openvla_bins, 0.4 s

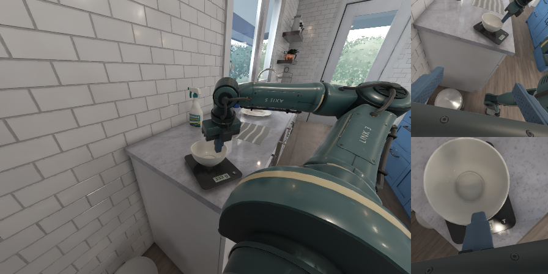R 45 40 486, -4 72 69, 94 -21 27, 0. L -370 51 97, 52 21 83, 81 21 -55, 110. Camera 1284, 0 -90 -44

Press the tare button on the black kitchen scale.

172 135 123 79 129 123 1 128 128 128 128 128 128 255
